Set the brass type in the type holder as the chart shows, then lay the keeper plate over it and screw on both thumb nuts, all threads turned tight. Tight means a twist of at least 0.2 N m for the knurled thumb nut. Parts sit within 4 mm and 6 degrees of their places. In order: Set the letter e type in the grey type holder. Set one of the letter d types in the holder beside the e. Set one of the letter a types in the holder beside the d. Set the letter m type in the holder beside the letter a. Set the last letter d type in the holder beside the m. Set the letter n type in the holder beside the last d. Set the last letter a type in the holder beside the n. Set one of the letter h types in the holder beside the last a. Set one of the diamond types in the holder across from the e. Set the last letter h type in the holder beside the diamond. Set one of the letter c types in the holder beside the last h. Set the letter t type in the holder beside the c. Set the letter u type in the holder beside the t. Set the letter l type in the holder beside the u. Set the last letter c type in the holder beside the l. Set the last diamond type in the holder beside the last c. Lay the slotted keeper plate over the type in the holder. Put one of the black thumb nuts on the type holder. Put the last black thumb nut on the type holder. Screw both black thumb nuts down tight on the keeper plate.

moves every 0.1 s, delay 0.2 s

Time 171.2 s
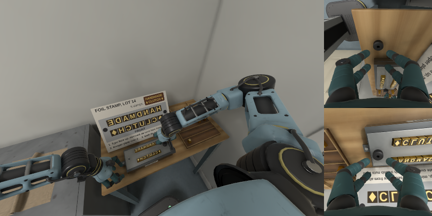C544 R503631325490596528405500467034t518475631i519525631m481525631r481475631e579553325 L450638286527596511461500592034t519525631i519475631m481475631r481525631e385546236 E472545

hold
R501500499
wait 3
L499506499t500499500i500502500m500501500r500499500
L498512499i500501500r500500501e500512501
L498517499e499518500
L499517499t500495500i500506500m500505500r500495500e499517500
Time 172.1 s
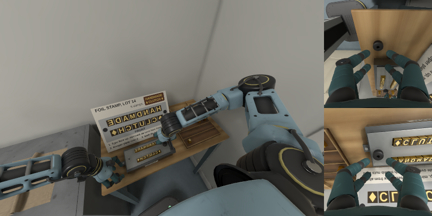C544 R503631326490596528405500467034t518475631i519525631m481525631r481475631e579553325 L449639286527596511461500592033t519525631i519476631m481475631r481524631e386546236 E472545

L499513499r500494500e501514500
L500508498t500495500m500505500r500494500
Li500504499r500496499
Lt500492497i500514495m500512496r500487495
Lt500489496i500518493m500516494r500484493
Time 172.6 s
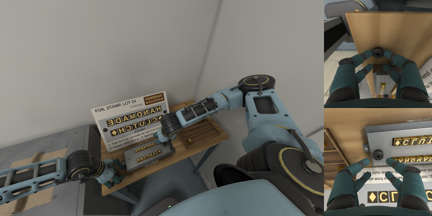C544 R503631326490596528405500467034t518475631i519525631m481525631r481475631e579553325 L449645286527596511461500592023t519520631i519481631m481481631r481519631e385552236 E472545

L500499499t500491496i500515494m500512495r500489495
L500491499t500491497i500515495m500505498r500495498
L501480500500499500500t500492498i500513496m500500501r500500501
L503463504500494500500t500493498i500512496m500499501r500501501
L506453509500487500500i500511496m500499501r500501501
